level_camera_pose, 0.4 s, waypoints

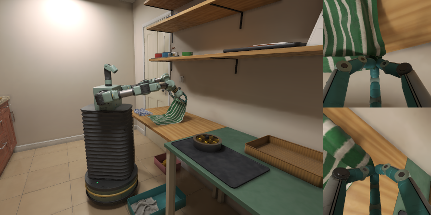R 236 334 1623, 66 72 23, 50 -19 -84, 2, tips 0 -13 142, 7 -1 146, -7 -2 145. L 139 334 1892, 38 93 5, -59 19 78, 2, tips 0 6 146, 10 -6 141, -5 -9 146. Base. Camera 546, 0 24 97, 100 -1 0
R559583656566572523550481416002t500500500i500500500m500500500 L535583723538593505441519578002t500500500i500500500m500500500 B500500500

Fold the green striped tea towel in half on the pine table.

R564577658574562526548479415017t500513493i471488478m528491478 L539577725547588507443524579015t500478485i484510489m526521476
